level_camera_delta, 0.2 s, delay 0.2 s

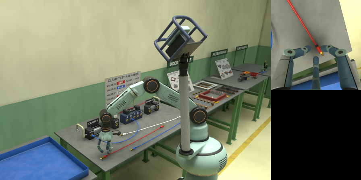R -171 880 1307, 0 100 0, -25 0 -97, 33, tips 0 -24 147, 21 12 147, -22 13 147. Base. Camera 932, 1 32 95, 100 -3 0

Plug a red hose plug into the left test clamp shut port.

R501540509500499500499t500500500i500501500m500500500
